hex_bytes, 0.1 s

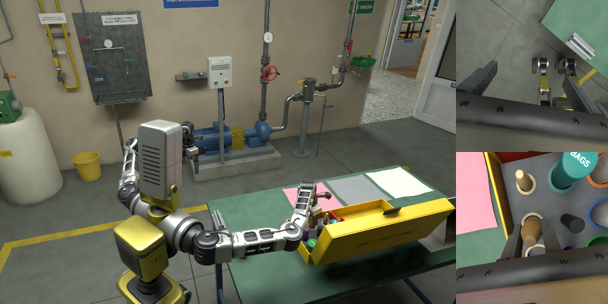R 386 965 1050, 24 97 8, 33 0 -95, 30. L -204 784 1254, 0 100 0, 62 0 -79, 110. Base. Camera 1037, -1 49 87, 100 2 0

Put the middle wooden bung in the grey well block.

7FA80181C800800800FFF800800800800800800000800800800
